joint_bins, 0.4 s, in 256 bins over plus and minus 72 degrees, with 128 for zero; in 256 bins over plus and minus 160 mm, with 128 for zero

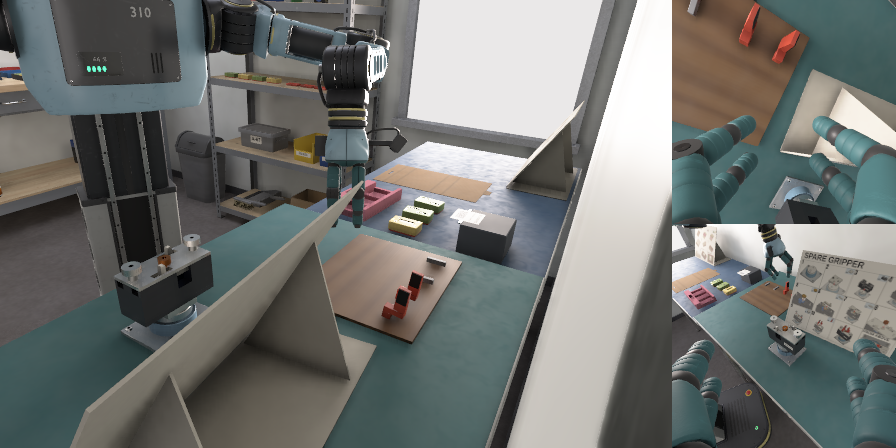R joints -32 50 59 127 -53 90 -137, 325 -301 352, 30 83 -48, 93 -37 -6, 112, tips 19 -66 131, 19 66 131, -19 66 131, -19 -66 131. L joints 71 56 -75 105 -105 79 10, 514 222 177, 21 -11 -97, 77 -59 23, 46, tips 19 31 131, 19 -31 131, -19 -31 131, -19 31 131. Torso joints 797. Base. Camera 1032 -160 460, -74 52 -42, 56 83 4

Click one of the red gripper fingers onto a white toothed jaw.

128 128 128 128 128 128 128 255 128 128 128 128 128 128 128 128 128 128 128 128 119 125 136 90 147 122 160 106 128 128 128 128 128 128 128 128 128 128 128 128 128 128 128 128
